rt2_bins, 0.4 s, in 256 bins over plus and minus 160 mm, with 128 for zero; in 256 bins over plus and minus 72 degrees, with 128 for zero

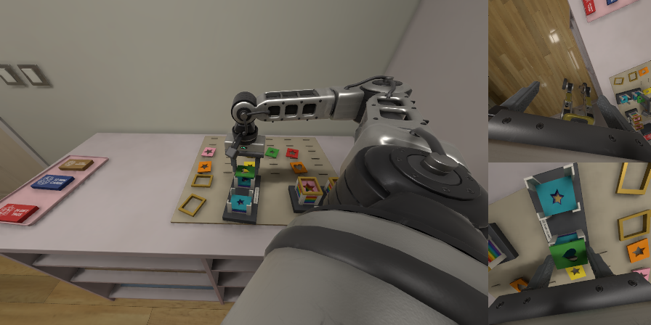R 345 -370 955, 2 -5 -100, 86 52 -1, 61. L 481 206 1340, 0 0 -100, 0 -100 0, 110. Base. Head -50 40. Camera 95 -65 1315, 49 -59 -64, -77 -64 0

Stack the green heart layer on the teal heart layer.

0 128 128 118 128 128 128 122 128 128 128 128 128 128 0 128 128 128 128 128
